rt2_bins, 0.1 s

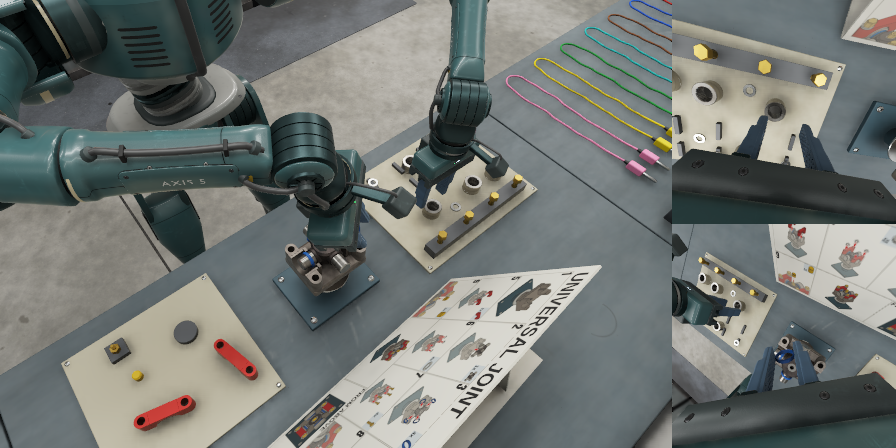R 524 24 205, 4 36 -93, 67 -70 -24, 26. L 484 240 68, -1 -5 -100, -1 -100 5, 45. Base. Camera 761 -211 716, -43 35 -83, 62 78 1

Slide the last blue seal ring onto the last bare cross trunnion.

0 132 124 117 116 132 100 206 128 130 126 131 129 128 151 128 128 128
